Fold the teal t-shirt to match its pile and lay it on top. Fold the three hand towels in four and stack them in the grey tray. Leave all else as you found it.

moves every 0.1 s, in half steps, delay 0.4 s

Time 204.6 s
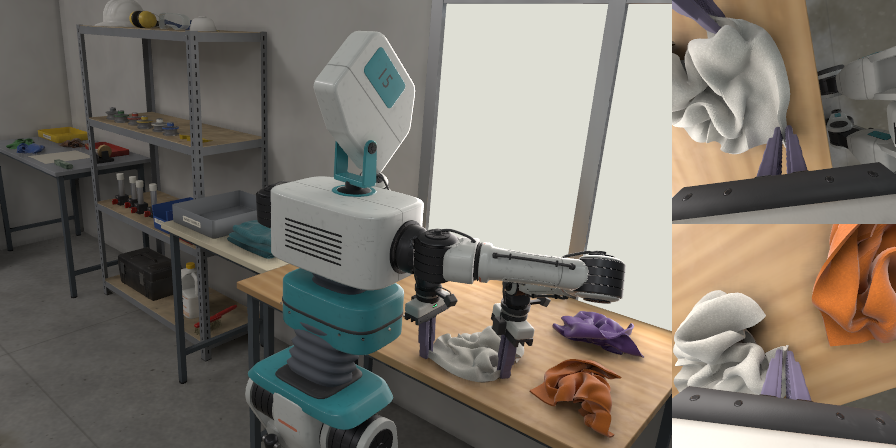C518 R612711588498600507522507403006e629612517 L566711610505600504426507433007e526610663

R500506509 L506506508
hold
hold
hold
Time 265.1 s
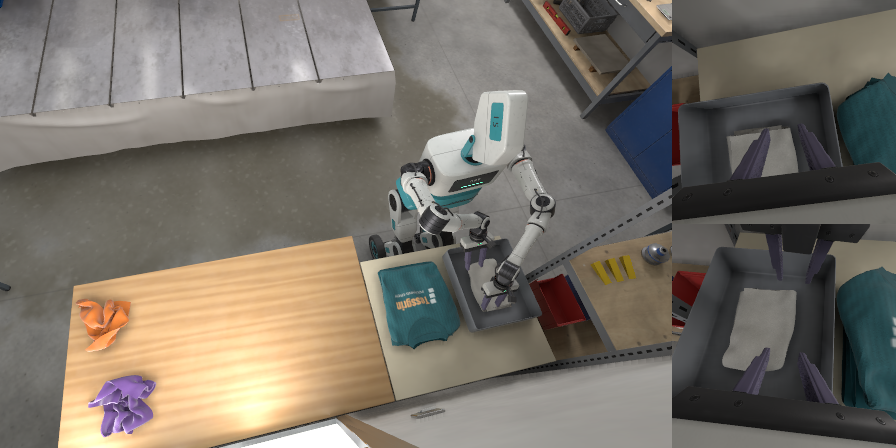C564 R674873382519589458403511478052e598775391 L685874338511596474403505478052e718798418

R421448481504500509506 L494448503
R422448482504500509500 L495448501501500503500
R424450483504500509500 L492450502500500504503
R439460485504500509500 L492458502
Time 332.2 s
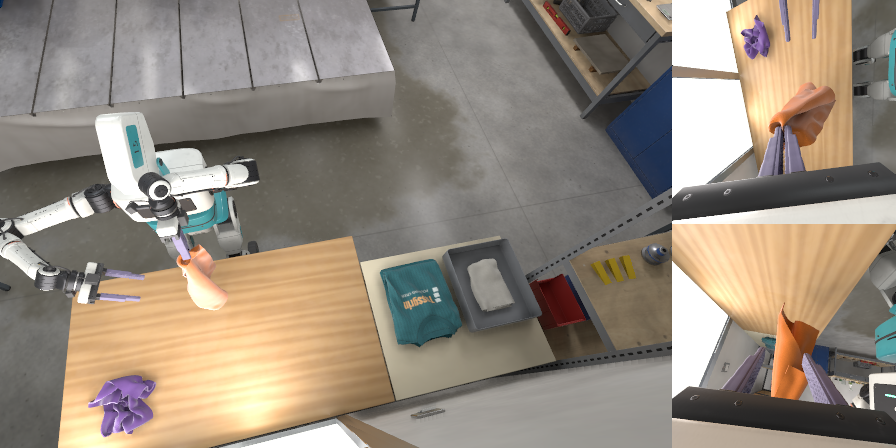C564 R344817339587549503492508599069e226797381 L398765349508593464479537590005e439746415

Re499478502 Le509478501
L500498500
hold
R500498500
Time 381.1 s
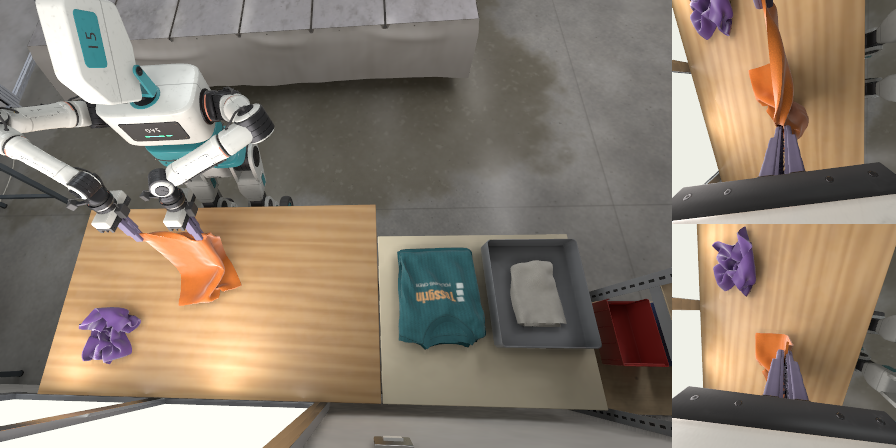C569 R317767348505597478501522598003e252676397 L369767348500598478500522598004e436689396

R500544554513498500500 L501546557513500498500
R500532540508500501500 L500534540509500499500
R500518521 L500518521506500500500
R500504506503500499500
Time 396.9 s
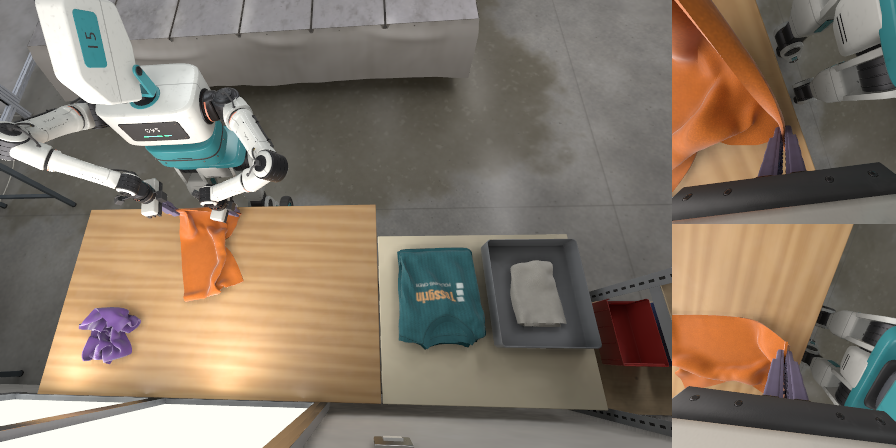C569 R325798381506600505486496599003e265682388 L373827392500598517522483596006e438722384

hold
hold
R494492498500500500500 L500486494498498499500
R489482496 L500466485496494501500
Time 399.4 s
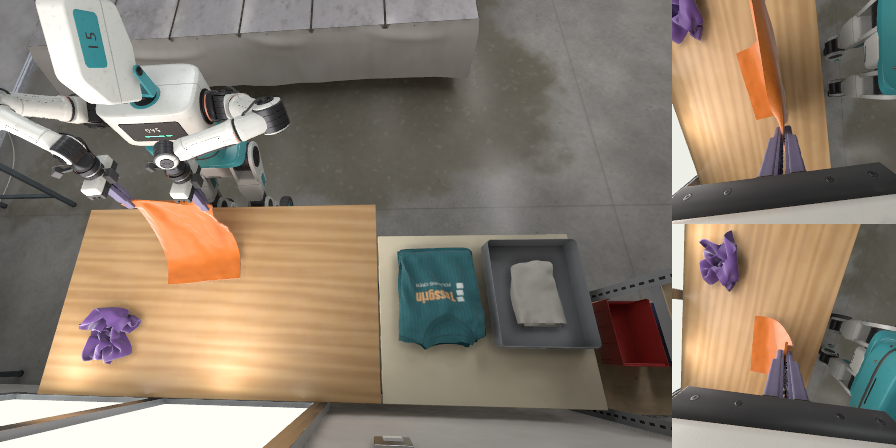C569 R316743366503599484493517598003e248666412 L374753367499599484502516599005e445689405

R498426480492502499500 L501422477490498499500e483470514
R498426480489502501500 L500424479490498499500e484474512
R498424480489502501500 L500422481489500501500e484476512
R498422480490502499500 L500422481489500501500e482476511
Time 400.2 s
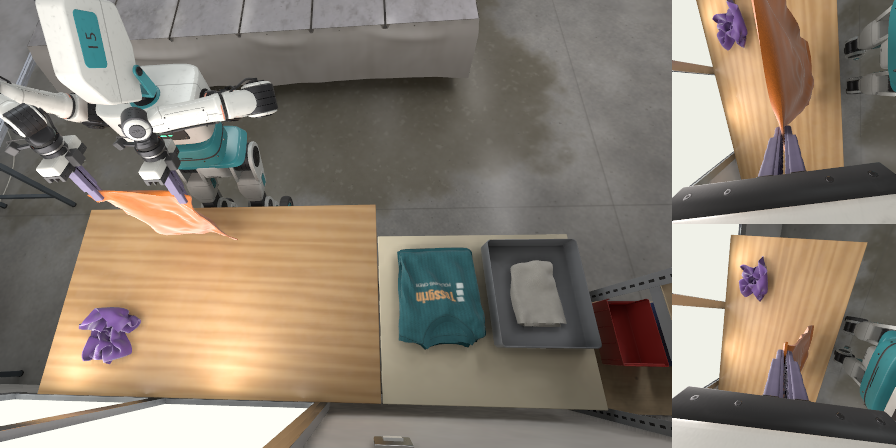C569 R315713359503596472496528596003e251662418 L374721358499596470501530596005e440679409

R501456490492502499500 L501458490494500500500
R500478494 L502478494
L501494498
hold
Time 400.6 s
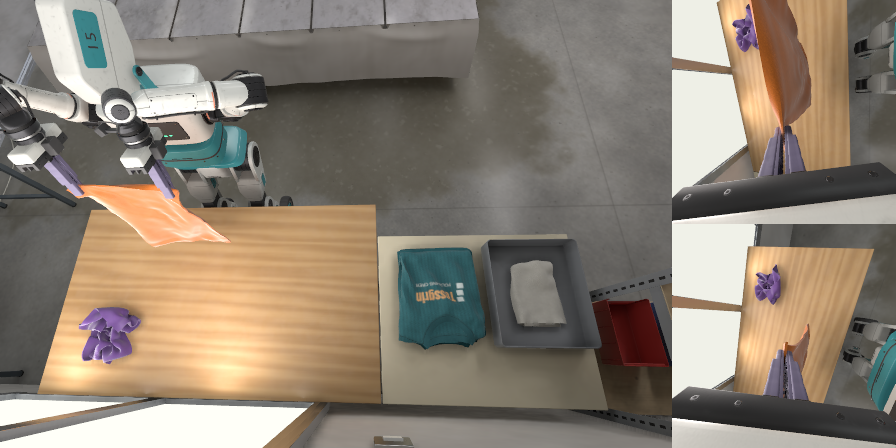C569 R315696354503594465497535594003e255661418 L374705354500593464500536593005e435674411

hold
hold
hold
hold
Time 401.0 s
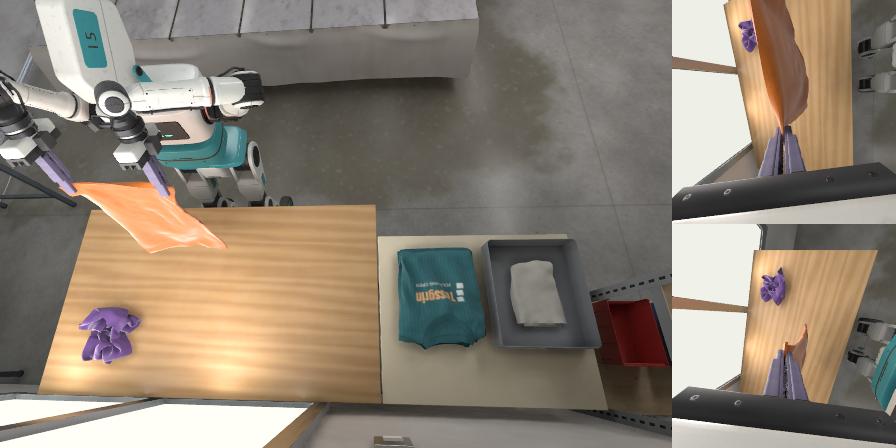C569 R315692353503593463498537593003e257660419 L374700353500593463500537593005e433672412

hold
hold
hold
hold
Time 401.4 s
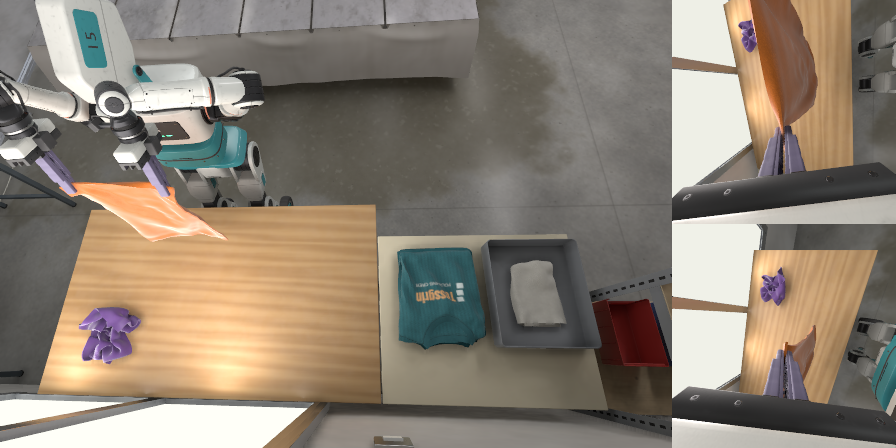C569 R315692353503593463498537593003e257660419 L374701353500593463500537593005e433672411

R500498500
hold
hold
hold
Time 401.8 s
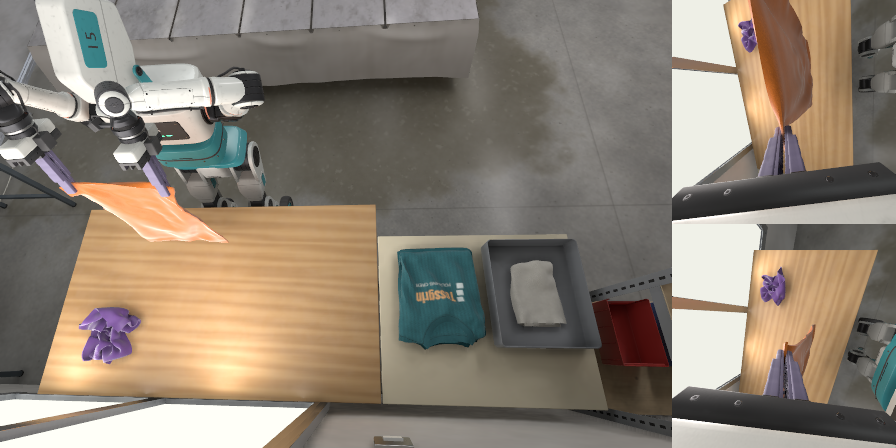C569 R315692353503593463498537593003e257660419 L374701353500593463500537593005e433672411

hold
hold
hold
hold
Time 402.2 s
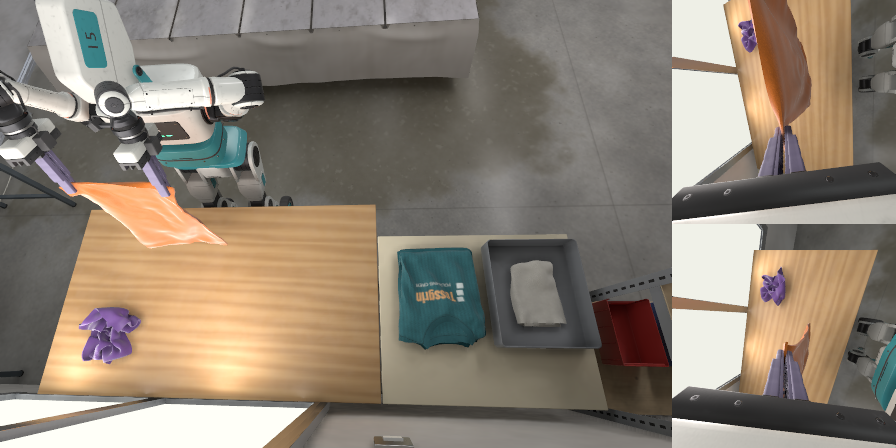C569 R315692353503593463498537593003e257660419 L374701353500593463500537593005e433672411

hold
hold
hold
hold
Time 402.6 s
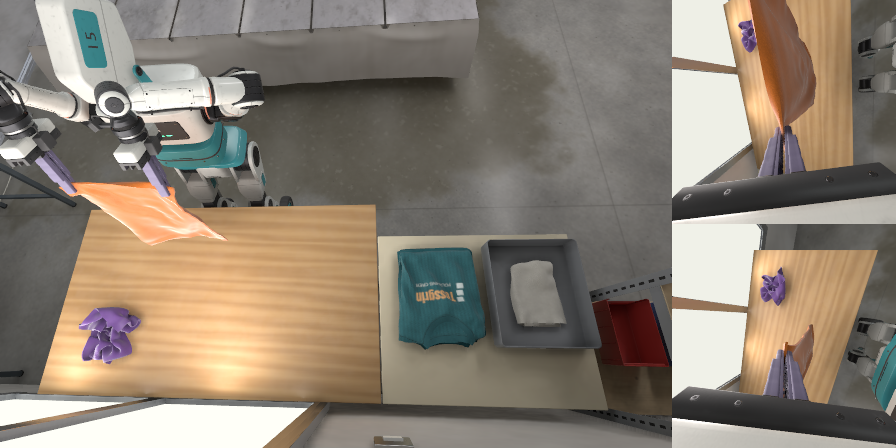C569 R315692353503593463498537593003e257660419 L374701353500593463500537593005e433672411

hold
hold
hold
hold
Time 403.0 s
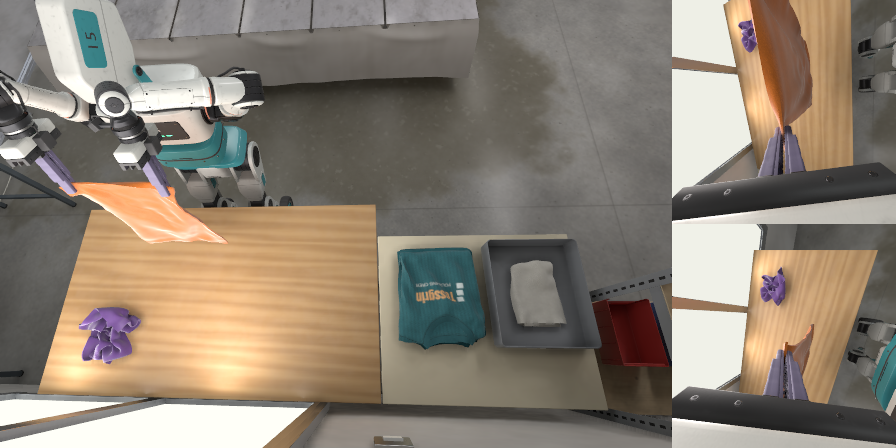C569 R315692353503593463498537593003e257660419 L374701353500593463500537593005e433672411

hold
hold
hold
hold
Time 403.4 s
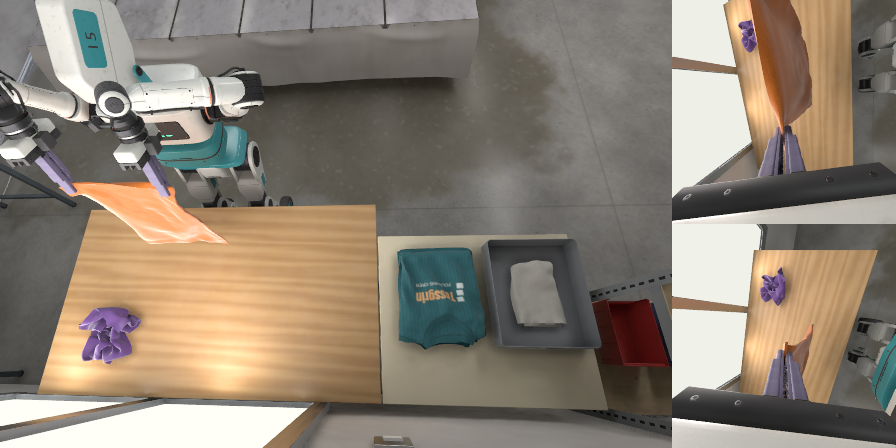C569 R315692353503593463498537593003e257660419 L374701353500593463500537593005e433672411

hold
hold
hold
hold
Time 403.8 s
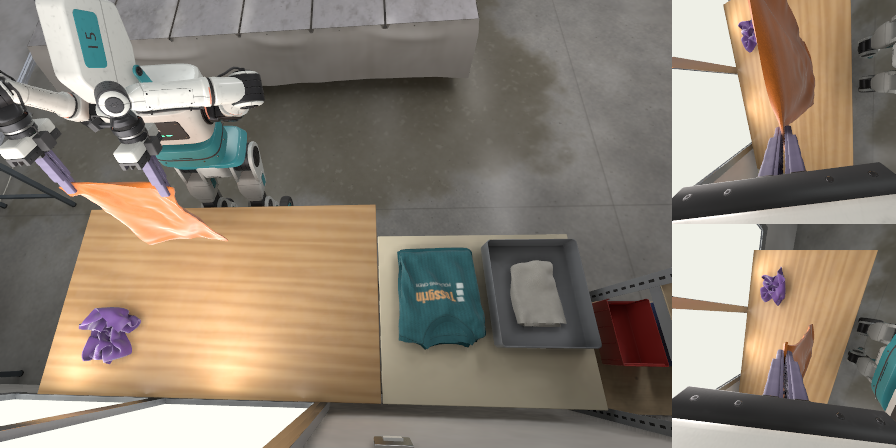C569 R315692353503593463498537593003e257660419 L374701353500593463500537593005e433672411

hold
hold
hold
hold
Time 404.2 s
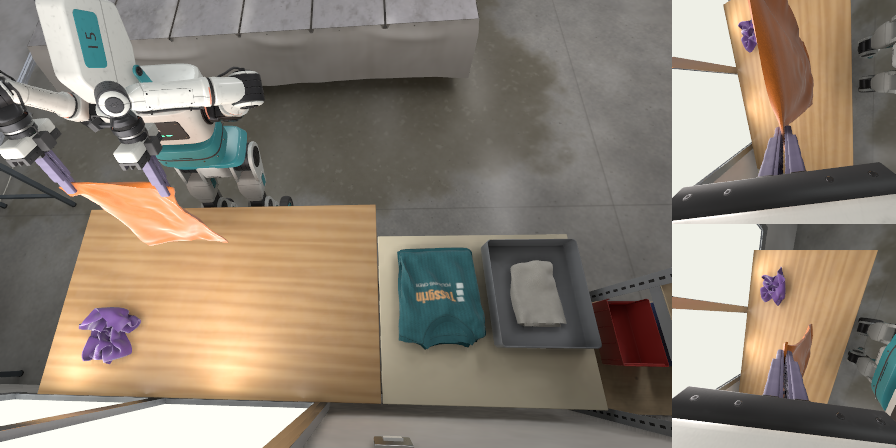C569 R315692353503593463498537593003e257660419 L374701353500593463500537593005e433672411

R498500480498500499500 L500500479498500499500
R499500458496498501500 L501500458494500500500
R498504432493498502500 L500504433492500499500
R499506416489498501500 L501506416492500499500
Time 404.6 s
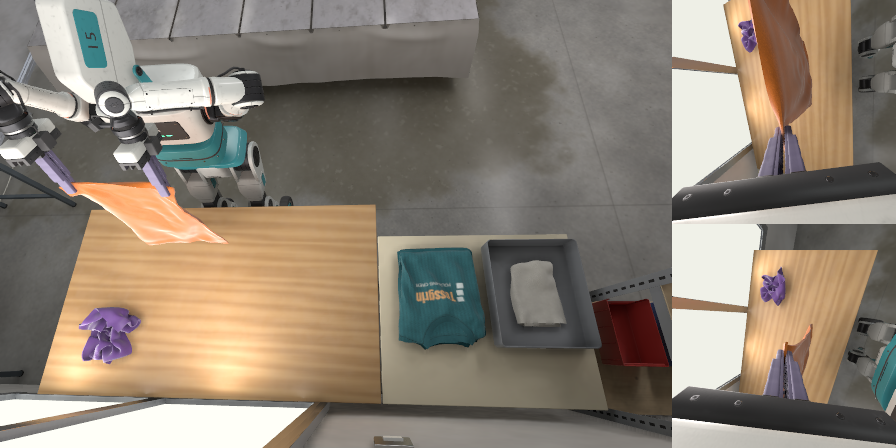C569 R315692353503593463498537593003e257660419 L374701353500593463500537593005e433672411

R499508410489498501500 L499508410489500501500
R497510409489498501500 L500510408489500501500
R499512410489498501500 L501512410489500501500e475510473
R499518411491498501500 L500518412490500499500e475510473
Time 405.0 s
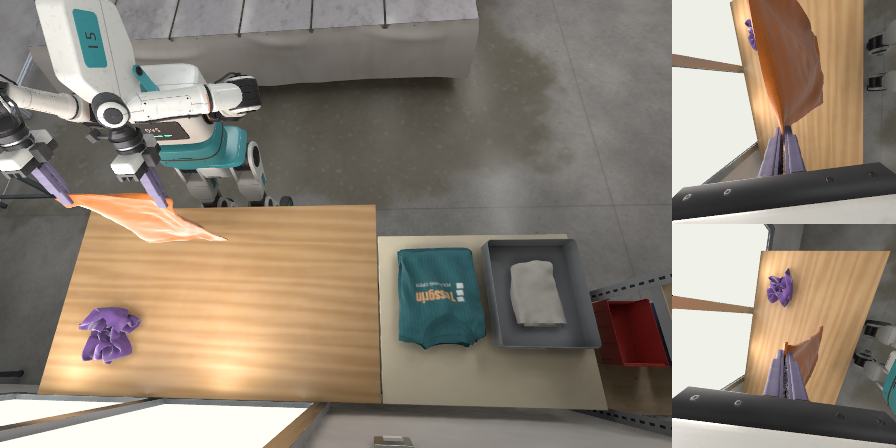C569 R315692343503592460496540592003e259661415 L374701342500592460500540592005e430673408

R499532418492500499500 L501530418492500499500e480518471
R499544424492500499500 L501546425494500500500
R498556434494500500500 L500558433494500500500
R499562443 L500562441494500500500
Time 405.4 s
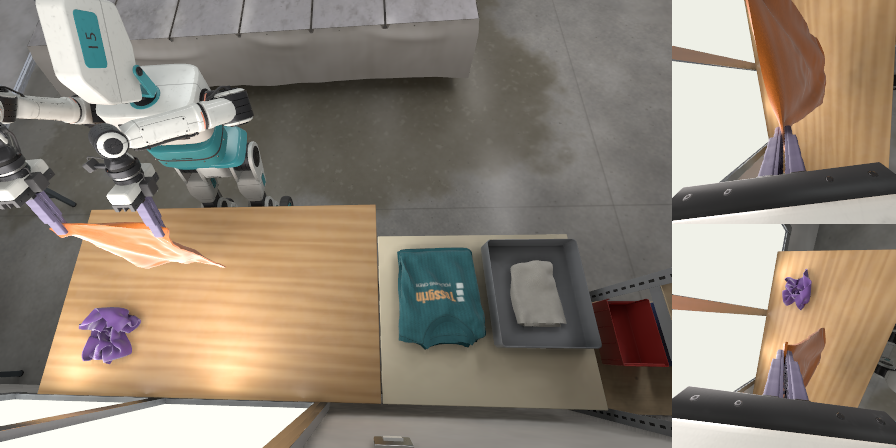C569 R315695323503589455494545589003e265666405 L374704323500589455500545589005e425676401

R499554458 L501554456
R500542473 L502542473
R500534500 L502534501
R498532525500500500500 L501532523502500501500
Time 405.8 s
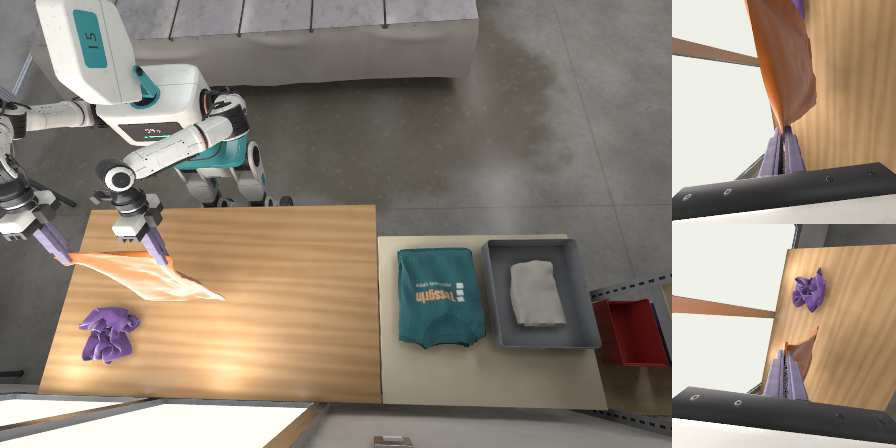C569 R314706307503587451494549587003e269672397 L374715307500588452501548588005e420681394

R498540546504500499500 L501542544506500500500
R500552559509500499500e462486521 L499554556508500501500
R500560565513500500500 L500560561510500501500
R499560569512500502500 L501560563512500502500
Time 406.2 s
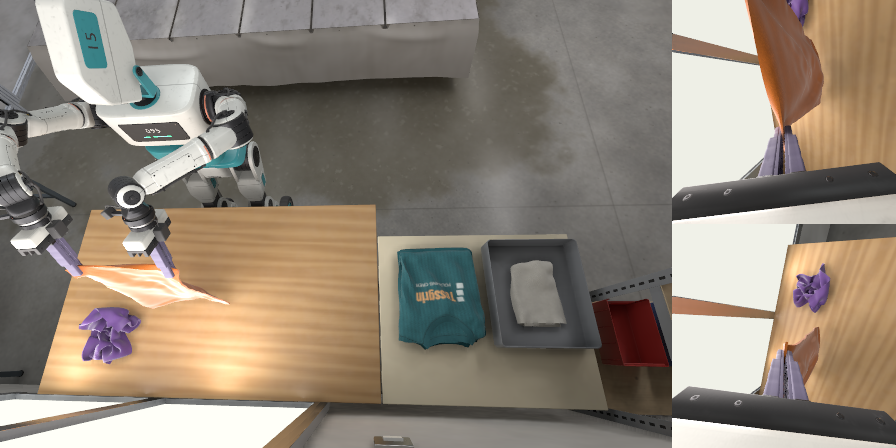C569 R315715304503587451494549587003e268675393 L374724304500587451500549587005e422685391

R499560569513500500500 L500560565515500500500
R499558569513500500500 L500558567515500500500e524506512
R502558568515498500500 L500558567515500500500
R501556570515498500500 L502558568515500498500
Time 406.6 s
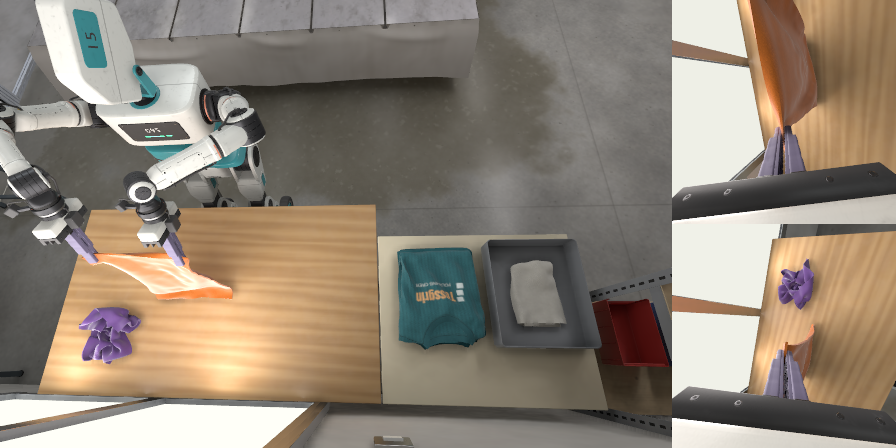C569 R315729318503590457494543590003e258673398 L374737317500590457500543590005e432688394

R501556570515500498500 L502558568515500498500
R500552565515500500500 L501552563515500500500
R498532539510500501500 L500532540
R500510513
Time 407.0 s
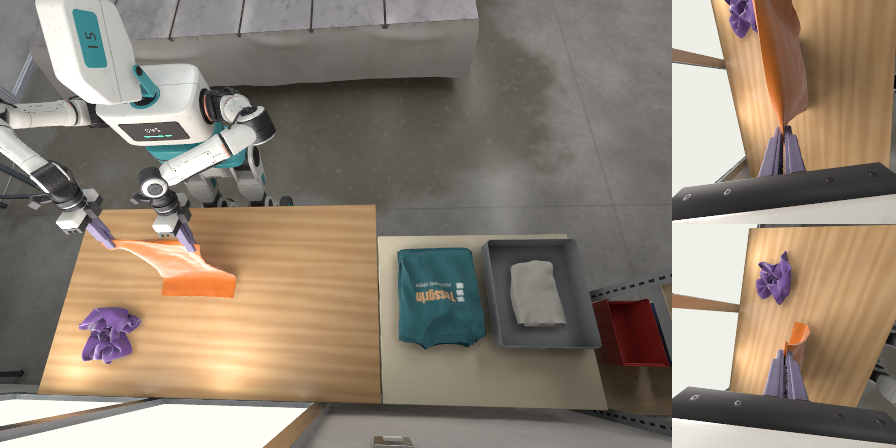C569 R315741333503594466494534594003e252672401 L374750332500594466500534594005e437690396

hold
L501500498503500499500
R500500500
hold
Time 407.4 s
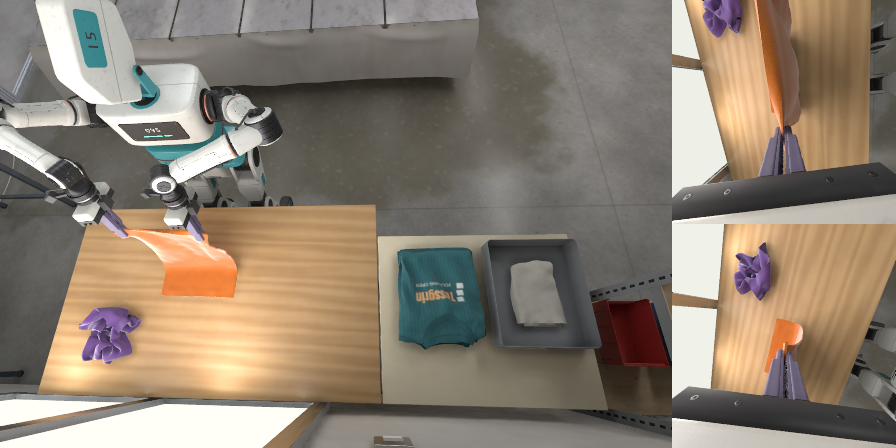C569 R315749342503596472494528596003e250673401 L374757341500596472500528596005e440692397

hold
hold
hold
hold
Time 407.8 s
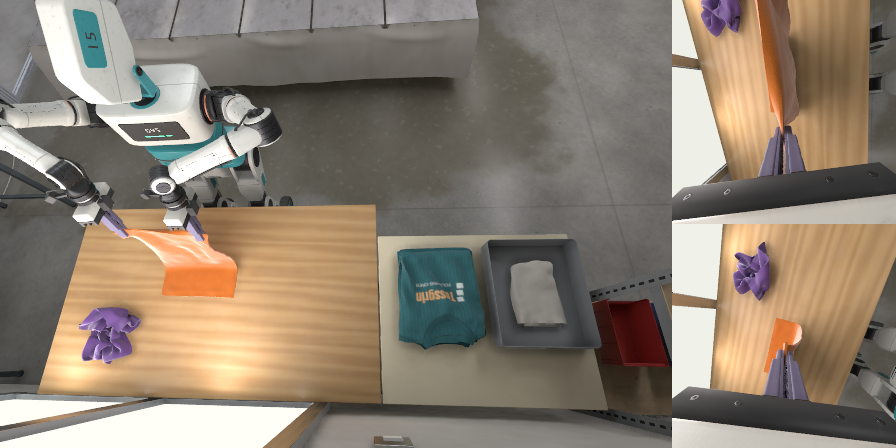C569 R315749342503596472494528596003e250673401 L374757341500596472500528596005e439692397

R499524529506500500500 L501524530506500500500
R500548559513498500500 L500548559513500500500
R501558570515498500500 L501558570515500500500e515512505
R499558569517500499500 L500558567516500501500e513512504
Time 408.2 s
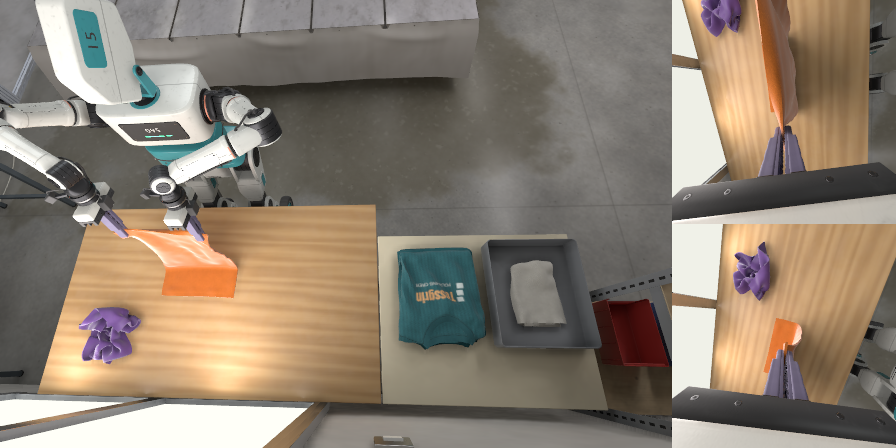C569 R315749342503596472494528596003e250673401 L374757341500596472500528596005e439692397

R499558569517500499500 L500556567516500501500e510514501
R501556570515500500500 L500556567516500501500
R501556570515500500500 L501556570515500500500
R500554567515500500500 L502556568515500500500
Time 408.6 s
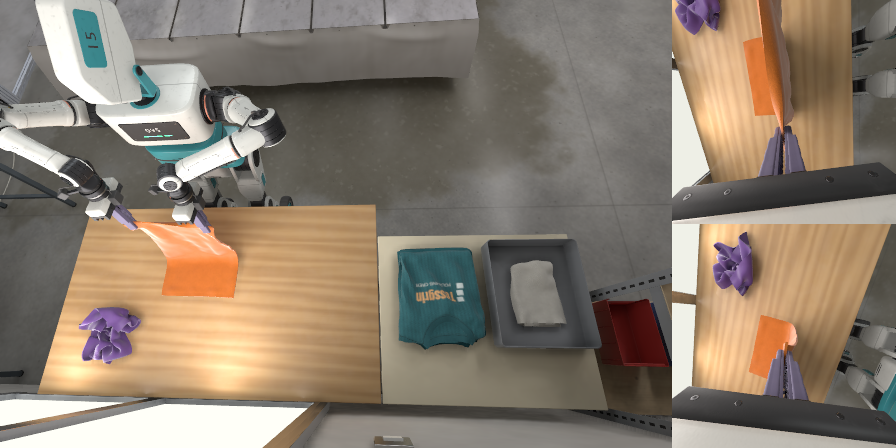C569 R315759354503598480493520598003e248674401 L374767353500598480500520598005e442694398

R500544552513500500500e505506491 L500544552513500500500
R501534536511498499500e505504491 L499532535511500499500
R501524504509498499500 L499524508508500501500
R500520473506500500500 L500524479506500500500
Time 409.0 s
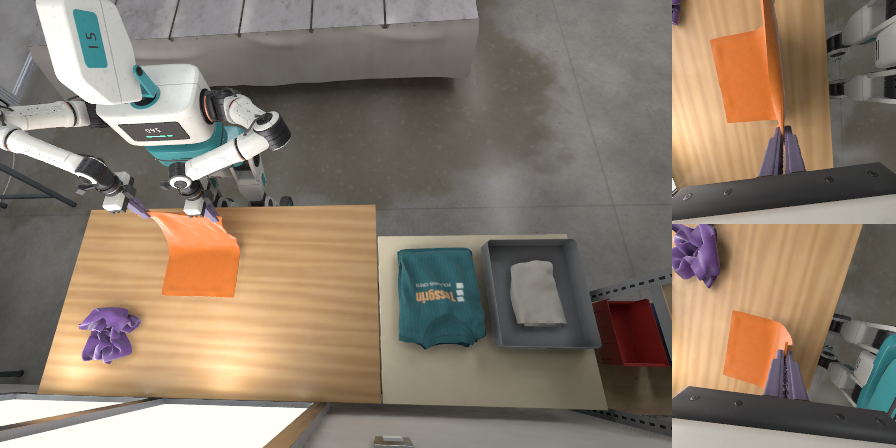C569 R315773371503600492493509599003e247676399 L374781369500600491500509600005e445699397

R498528445506500500500 L499528456506500500500
R499536430506500500500 L500536446506500500500
R501540425506500500500 L500540439506500500500
R501540425506500500500 L501540437506500500500e474524471
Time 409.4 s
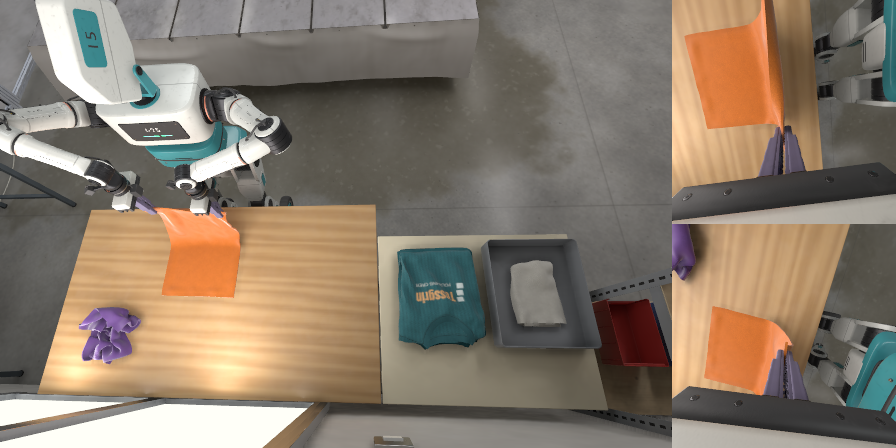C569 R315779373504600498493502600003e249678396 L374788372500600497500503600005e444702395

R500542427506500500500 L500542439506500500500e471520472
R499546429506500500500 L498542439506500500500
R499548430506500500500 L500542441508500501500
R500552435506500500500 L500544446508500501500
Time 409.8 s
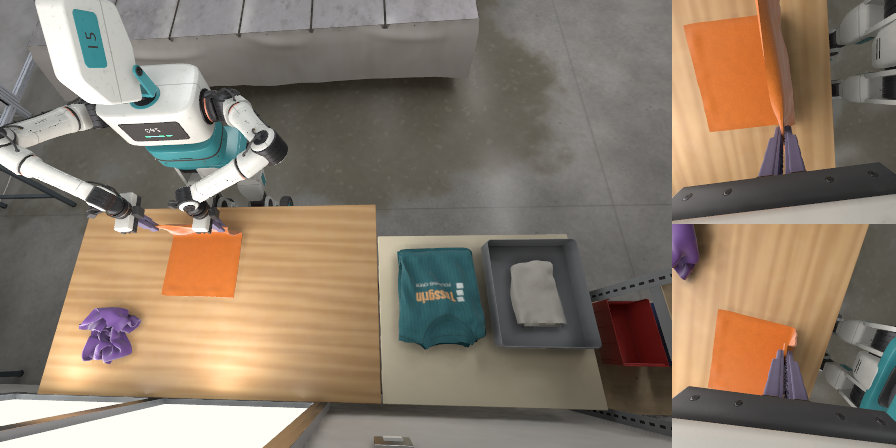C569 R315786359503600503493497600003e251686389 L374795360500600502500498600005e441706390

R501556437506500500500 L500548448508500501500
R500558439506500500500 L499550451508500501500
R501562444506500500500 L499550456506500500500
R502562448506500500500 L500548460506500500500
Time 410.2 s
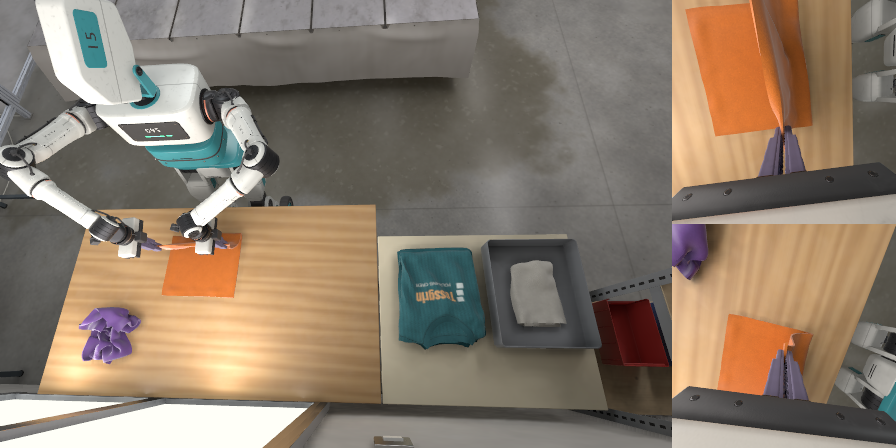C569 R315797343504600509493491599003e257698380 L374804347500600508500492600005e433712384

R500552460506500500500 L501540471506500500500
R498538472 L500530479504500499500
R500520485 L499514489502500501500
hold
